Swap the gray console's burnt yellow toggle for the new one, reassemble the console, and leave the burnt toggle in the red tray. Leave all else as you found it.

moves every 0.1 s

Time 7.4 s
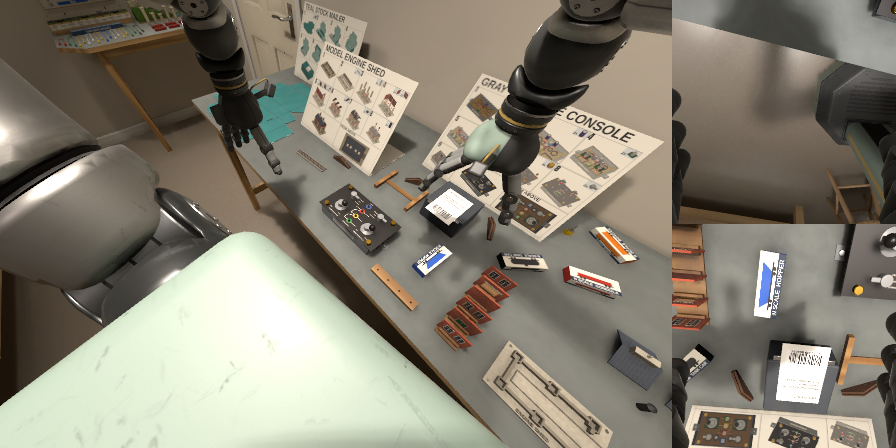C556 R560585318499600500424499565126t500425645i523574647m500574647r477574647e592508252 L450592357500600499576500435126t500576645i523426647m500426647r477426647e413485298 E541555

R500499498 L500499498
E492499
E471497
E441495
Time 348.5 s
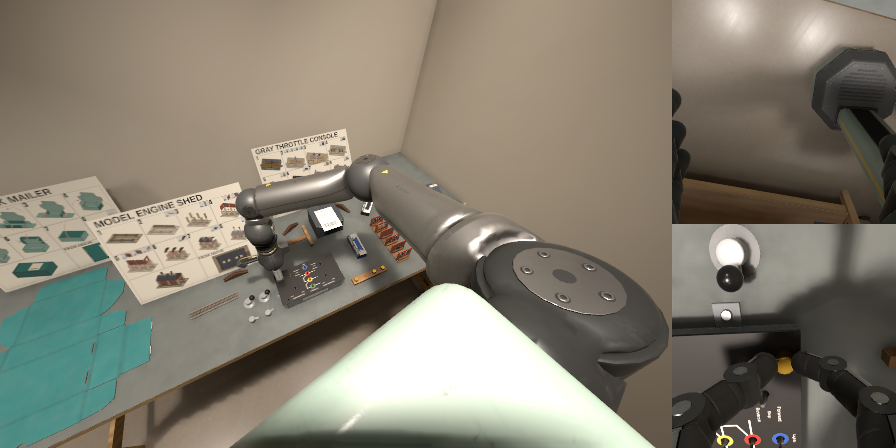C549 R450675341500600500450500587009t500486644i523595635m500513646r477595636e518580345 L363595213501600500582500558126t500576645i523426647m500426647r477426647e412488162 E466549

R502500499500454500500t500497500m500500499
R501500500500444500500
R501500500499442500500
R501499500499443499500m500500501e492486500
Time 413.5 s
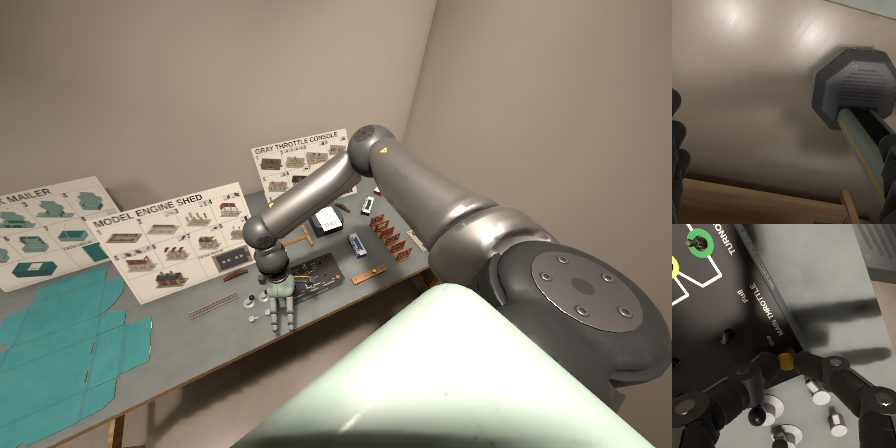C549 R461675320500600500504500400008t500488644i523596635m500514645r477596635e518565348 L363595213501600500582500558126t500576645i523426647m500426647r477426647e412488162 E466549

R502500499500558500500t500508497i500493505r500493505
R502500499500557501500i500493505e504509500
R501500498500559501500
R501500498500559501500i500496503e503511499
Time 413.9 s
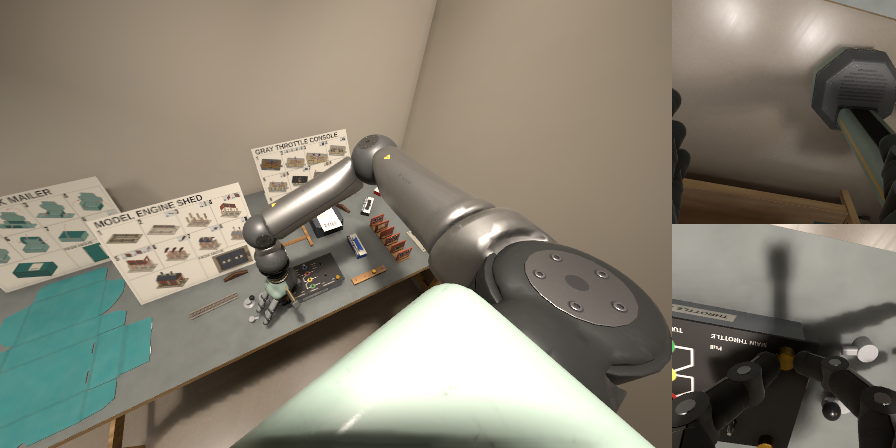C549 R461675320500600500418500443008t500488644i523589640m500514645r477587641e520570348 L363595213501600500582500558126t500576645i523426647m500426647r477426647e411488162 E466549

R501500498500557501500
R501500498500558501500i500499500
R501500498500559500500i500501499e500506499
R500500499500554500500t500506498m500493498r500502499e495498499
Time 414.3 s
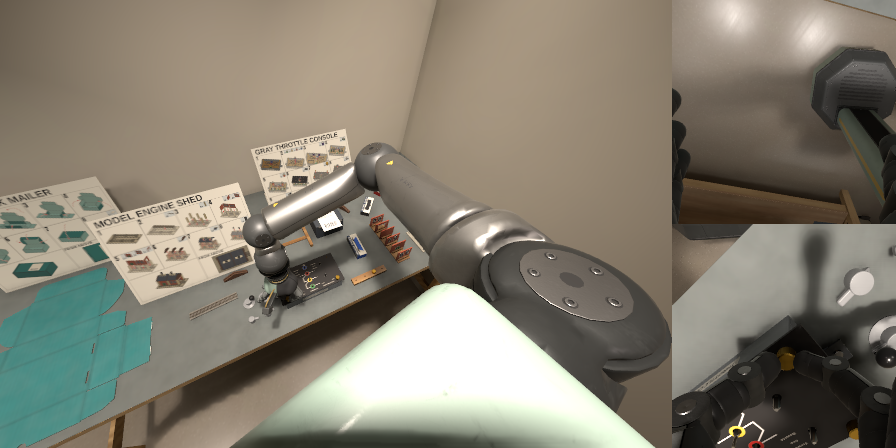C549 R461675320500600500404501526008t500489644i523585643m500514646r477586642e521574348 L363595213501600500582500558126t500576645i523426647m500426647r477426647e411488162 E466549

R500500499501534501500t500502499i500503498m500497499r500501500
R500500499501508501500t500499500i500503498m500500499
R500500500500478500500m500501500
R500500500499454500500t500499500
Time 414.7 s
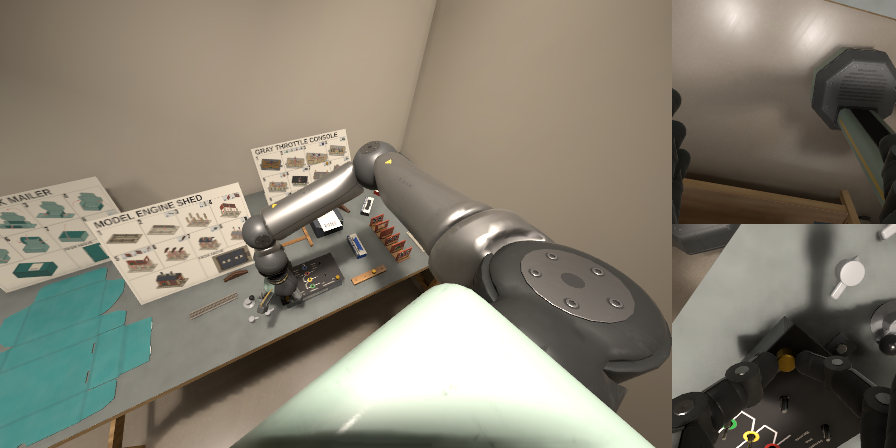C549 R461675320500600500405500531011t500487645i523584643m500515645r477586642e521574348 L363595213501600500582500558126t500576645i523426647m500426647r477426647e411488162 E466549

R501500501500444500500t500499500m500501500e495486501
R501500501500443500500t500498500i500504497m500501500r500502499
R500499501500443499500m500501500
R500499500500443499500e491484499
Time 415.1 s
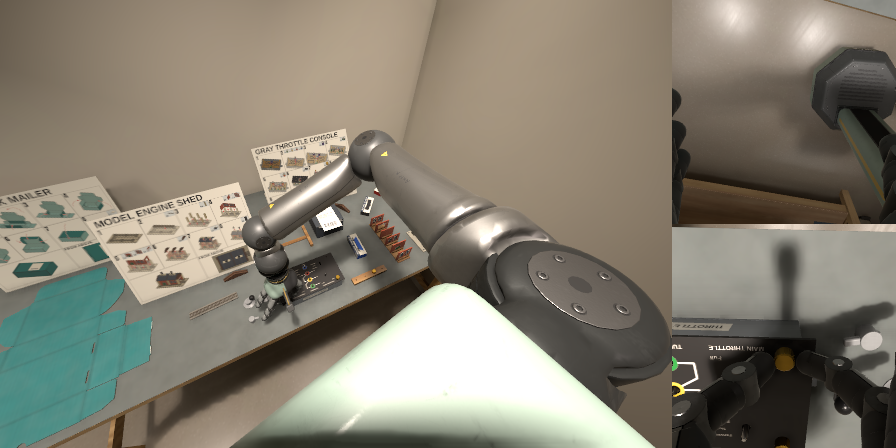C549 R461675320500600500414500448014t500485645i523584643m500516646r477587642e518568348 L363595213501600500582500558126t500576645i523426647m500426647r477426647e412488162 E466549

R501499500500444500500t500500499m500499500
R501499500500443500500i500505497
R501499500499443499500m500498500
R501499501500443499500e490484497 Le498500501
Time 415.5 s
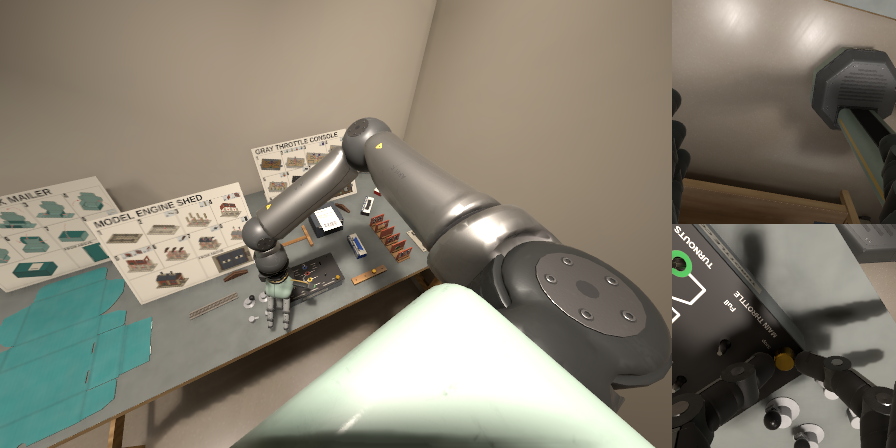C549 R461675320500600500494500400013t500485644i523586642m500515646r477588641e515562347 L363595213501600500582500558126t500576645i523426647m500426647r477426647e412488162 E466549

R501499501500444500500
R501499500500443499500e495493498 Le498500501
R502499500500444499500e497499500
R501499500500444500500t500500501i500515488m500501501r500513490e500501501
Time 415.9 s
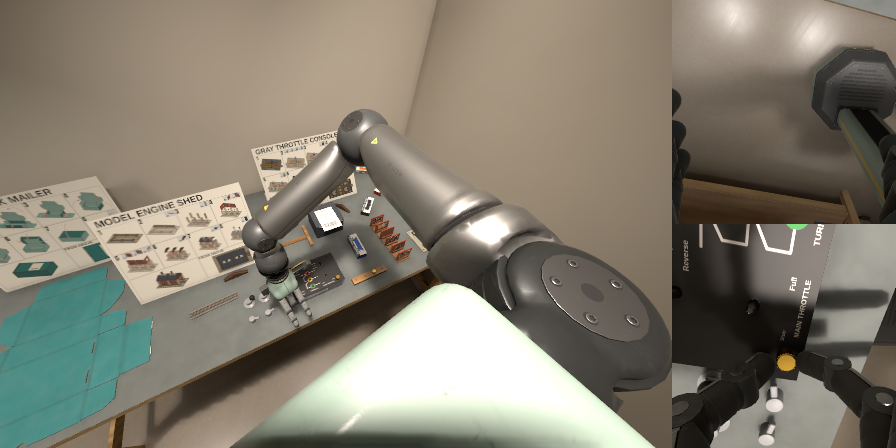C549 R461675320500600500572500431013t500485644i523587641m500516646r477588641e513558346 L363595213501600500582500558126t500576645i523426647m500426647r477426647e412488162 E466549

R501500500500443500500t500503501i500516488r500515488
R501500499500447499500e500502500 Le499500502
R501499499500467499500t500504501
R502500499500493500500t500505500
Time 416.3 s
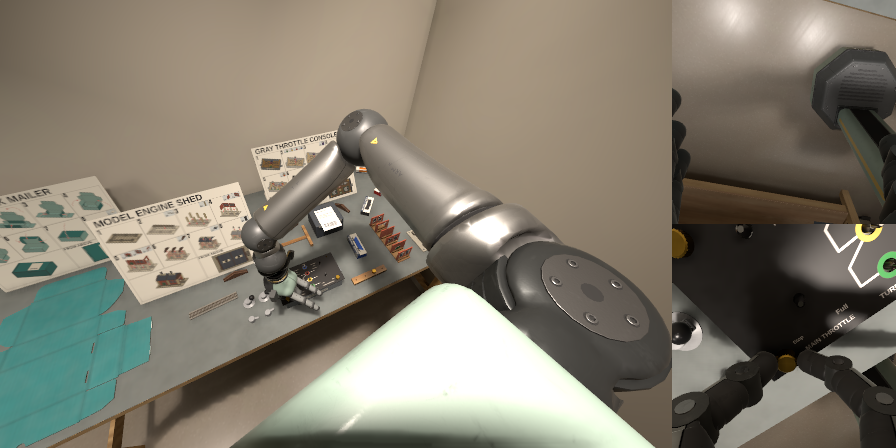C549 R461675320500600500599500485012t500487645i523602630m500517647r477602630e512558346 L363595213501600500582500558126t500576645i523426647m500426647r477426647e412488162 E466549

R502499500500522501500t500502499i500500499m500495498r500501500
R502500499500546501500t500505497i500497503m500490496r500496504
R503500500500556501500t500506496i500494505m500487495r500494505
R502500500500557501500t500508496i500494505m500488496r500492506
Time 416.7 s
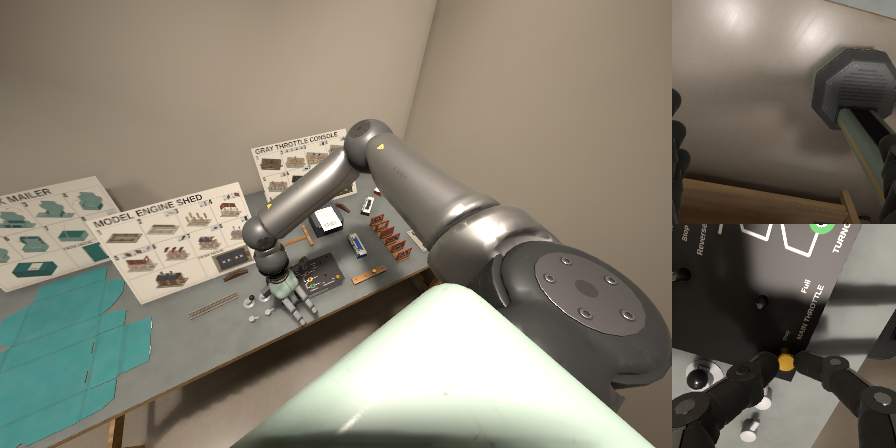C549 R461675320500600500568500426009t500488645i523599632m500514646r477598634e516563347 L363595213501600500582500558126t500576645i523426647m500426647r477426647e412488162 E466549

R502500499500557500500i500493506r500492506e506513501
R502499499500556500500i500494505r500495504
R501500499500557501500i500496503r500498502e505512500
R501500499500557501500e503508500
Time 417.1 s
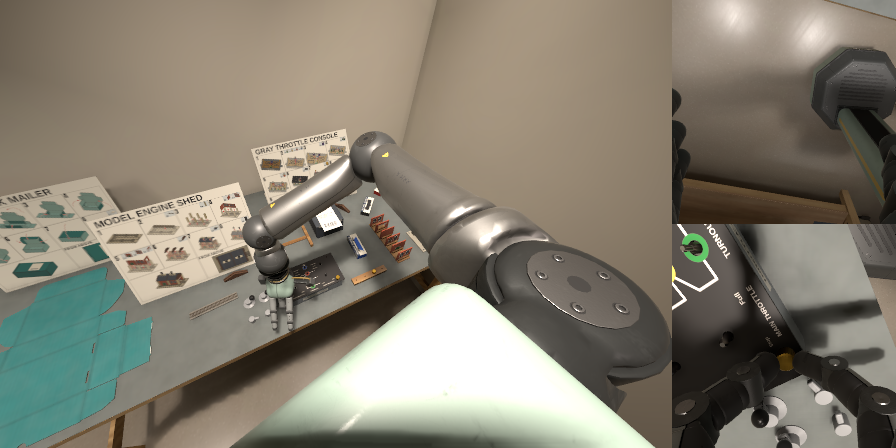C549 R461675320500600500488500401008t500488644i523591639m500514646r477589640e519569348 L363595213501600500582499558126t500576645i523426647m500426647r477426647e412488162 E466549

R502500499500558501500
R501500498500557501500r500499500
R501500498500556500500e504512499
R501500498500557500500r500497502
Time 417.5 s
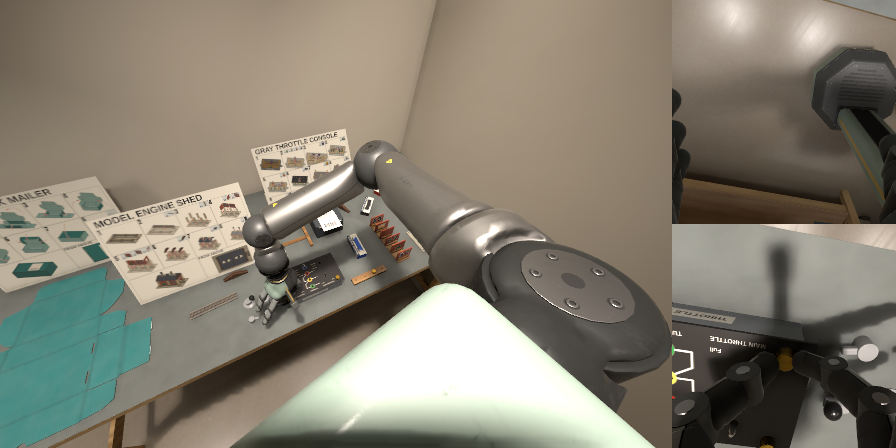C549 R461675320500600500423500436008t500487644i523589640m500513646r477588640e521573348 L363595213501600500582500558126t500576645i523426647m500426647r477426647e411488162 E466549

R501500498501557500500r500495503e501506499
R501500499501557501500e497496500
R501500499500556501500r500498501e498497500
R501499499500553501500r500499501
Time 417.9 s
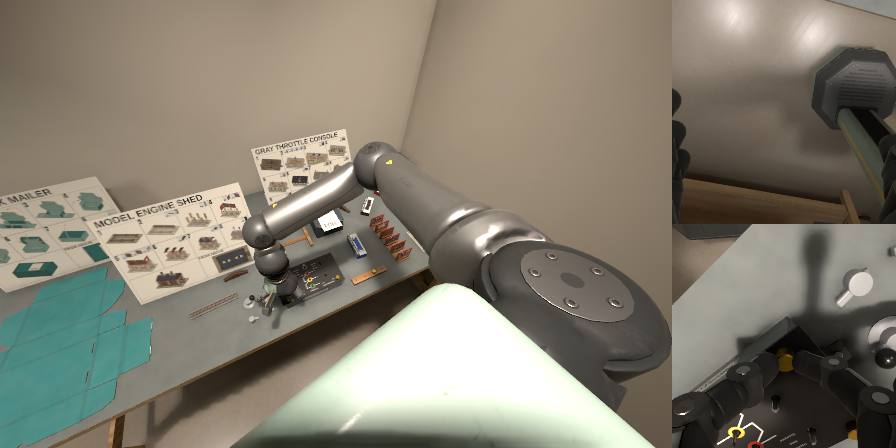C549 R461675320500600500404500527008t500488644i523589640m500513646r477584643e521574348 L363595213501600500582500558126t500576645i523426647m500426647r477426647e412488162 E466549

R501500499500533501500
R501500499500511500500
R501500499500502500500r500503498
hold
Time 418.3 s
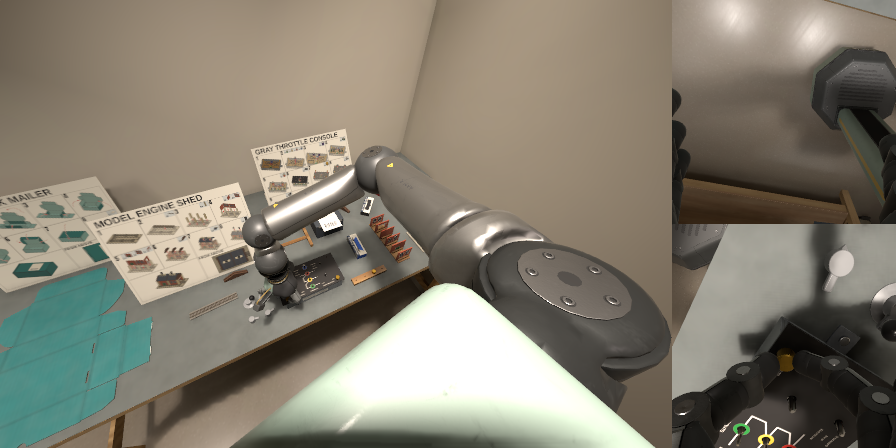C549 R461675320500600500411500545008t500488644i523589640m500513646r477585643e522576347 L363595213501600500582500558126t500576645i523426647m500426647r477426647e411488162 E466549

hold
Rt500506498m500492497r500501499
R501500499500496500500t500502499m500497499r500499501
R501500499500475500500t500499500m500501500r500498501
